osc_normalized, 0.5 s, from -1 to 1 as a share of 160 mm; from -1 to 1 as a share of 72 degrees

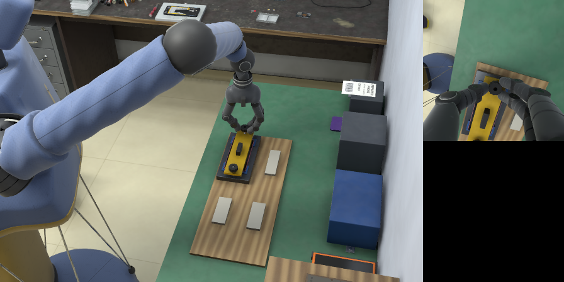R 708 145 898, 0 0 -100, 100 -9 0, 18, tips 0 -20 176, 15 21 178, -15 20 178. Camera 577 -1273 2140, 1 74 -68, 100 -6 -5

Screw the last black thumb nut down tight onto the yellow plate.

[-0.004, 0.000, -0.054, 0.000, 0.000, 0.000, 0.96, 0.000, 0.000, 0.000, 0.000, 0.000, 0.000, 0.000, 0.000, 0.000]
